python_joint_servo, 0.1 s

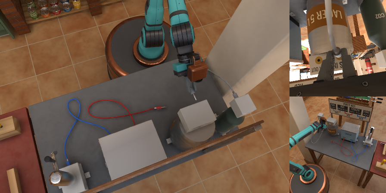R joints 29 -20 116 18 36 -24, 568 -233 261, 74 -20 -64, 26 97 0, 15. Camera 723 -667 1161, -25 26 -93, 59 80 7
arm.servo_j([0.504, -0.350, 2.020, 0.316, 0.631, -0.417])
arm.gripper.move(0.015)

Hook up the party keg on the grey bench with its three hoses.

arm.servo_j([0.502, -0.339, 2.013, 0.315, 0.628, -0.416])
arm.gripper.move(0.000)
